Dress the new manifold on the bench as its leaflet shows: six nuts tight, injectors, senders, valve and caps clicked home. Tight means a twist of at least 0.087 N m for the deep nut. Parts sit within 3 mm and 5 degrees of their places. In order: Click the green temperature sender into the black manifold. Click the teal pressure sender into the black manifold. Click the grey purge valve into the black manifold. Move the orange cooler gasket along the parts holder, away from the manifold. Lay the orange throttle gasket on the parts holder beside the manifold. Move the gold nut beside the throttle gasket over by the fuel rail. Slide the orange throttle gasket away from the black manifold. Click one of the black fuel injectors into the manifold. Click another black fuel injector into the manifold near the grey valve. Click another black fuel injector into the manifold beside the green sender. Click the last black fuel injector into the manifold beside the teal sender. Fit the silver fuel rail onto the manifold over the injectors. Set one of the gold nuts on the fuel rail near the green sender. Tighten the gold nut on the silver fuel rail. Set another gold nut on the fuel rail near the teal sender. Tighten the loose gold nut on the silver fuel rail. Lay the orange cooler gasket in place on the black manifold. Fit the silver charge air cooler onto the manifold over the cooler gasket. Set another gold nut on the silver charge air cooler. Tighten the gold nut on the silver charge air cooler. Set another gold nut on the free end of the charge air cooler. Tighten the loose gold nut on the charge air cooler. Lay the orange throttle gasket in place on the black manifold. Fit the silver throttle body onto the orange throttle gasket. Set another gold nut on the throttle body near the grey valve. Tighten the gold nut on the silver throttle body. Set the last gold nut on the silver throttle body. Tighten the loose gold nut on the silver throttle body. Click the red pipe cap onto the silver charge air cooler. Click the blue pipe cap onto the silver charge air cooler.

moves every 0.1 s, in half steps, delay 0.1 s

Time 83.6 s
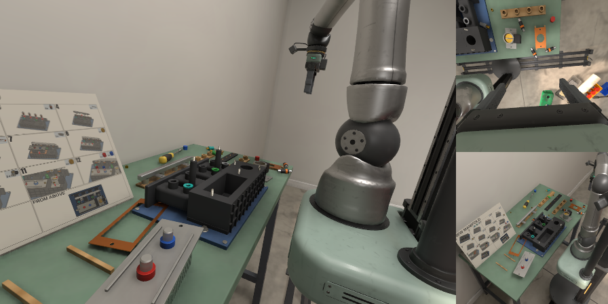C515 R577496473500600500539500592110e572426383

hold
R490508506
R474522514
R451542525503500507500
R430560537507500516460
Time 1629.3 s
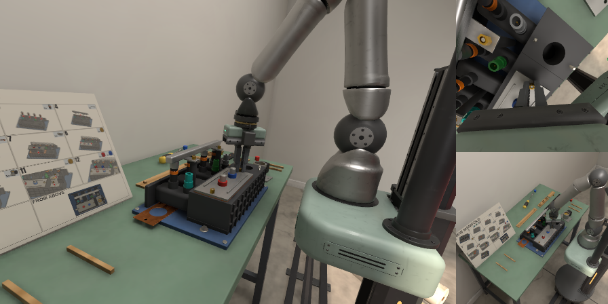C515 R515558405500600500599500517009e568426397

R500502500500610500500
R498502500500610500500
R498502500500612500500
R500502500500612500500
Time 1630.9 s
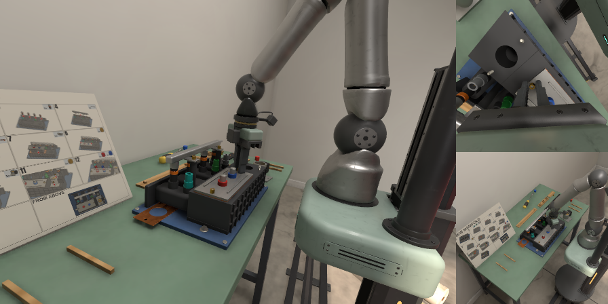C515 R515558405500600500559500420015e568426396

R500500500500382500500
R500500498500382500500
R500500500500382500500
R500500500500382500500
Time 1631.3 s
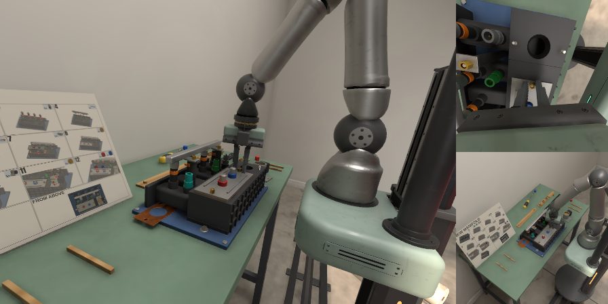C515 R515558405500600500600500496015e568426397

R500502500500384500500
R500502500500384500500
R500500502500382500500
R500500502500382498500
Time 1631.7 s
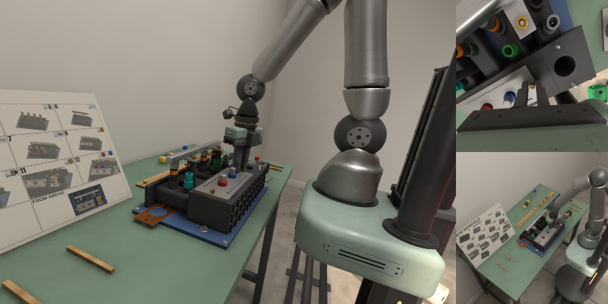C515 R515558405500600500566500575015e568426398

R500502500500382500500
R500500500500382500500
R500500500500384500500
R500502500500384500500
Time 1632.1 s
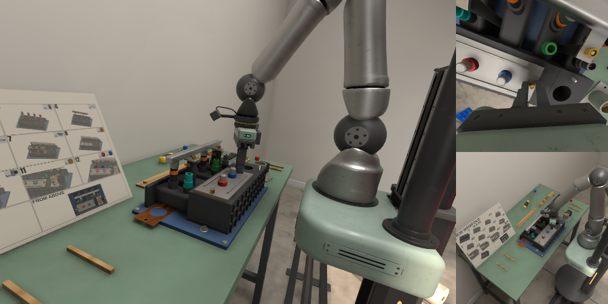C515 R515558405500600500483500599015e569427399

R500500500500386500500
R500500500500400500500
R498502500500422500485
R500500500500456500500
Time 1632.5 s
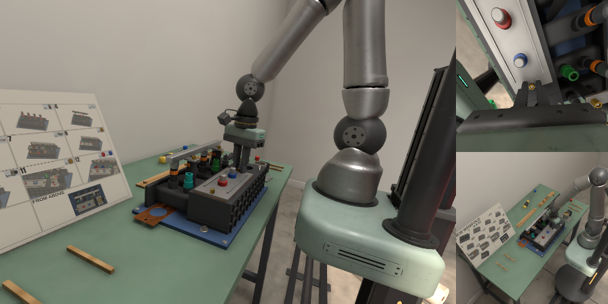C515 R515558405500600500418500558013e569427400

hold
hold
R498500500500506500500
R498502500500536500500
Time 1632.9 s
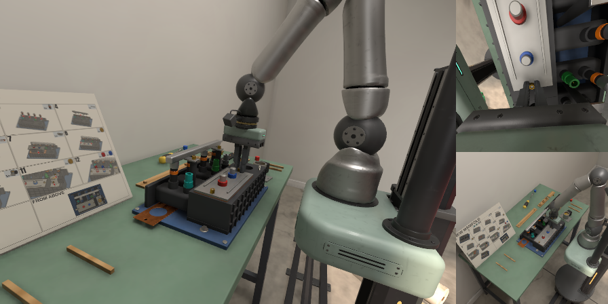C515 R515558405500600500412500548009e569427401

R498502500500570500500
R498502500500592500500
R498502500501602502500
R498502500501606502500
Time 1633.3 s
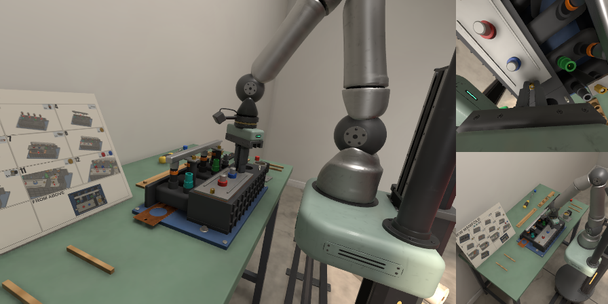C515 R515558405500600500449500586009e568427400

R498502500500606500500
R498502500500606500500
R498502500500606500500
R498502500500606500500
